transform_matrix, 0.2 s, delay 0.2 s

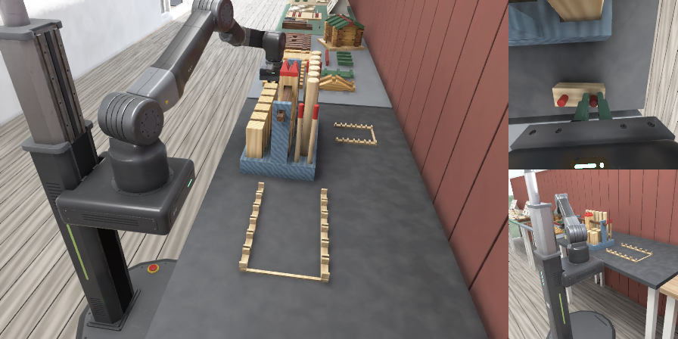R 348 671 869, 0 0 -100, -100 -1 0, 14. Base. Camera 479 -756 1454, -12 82 -56, 99 15 1
matrix: 0.009 -1.000 -0.001 0.348 -1.000 -0.009 -0.001 0.671 0.001 0.001 -1.000 0.869; gripper: 0.014
base: 0.000 0.000 0.000

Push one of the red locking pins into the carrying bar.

matrix: 0.009 -1.000 0.000 0.348 -1.000 -0.009 -0.001 0.671 0.001 0.000 -1.000 0.880; gripper: 0.000
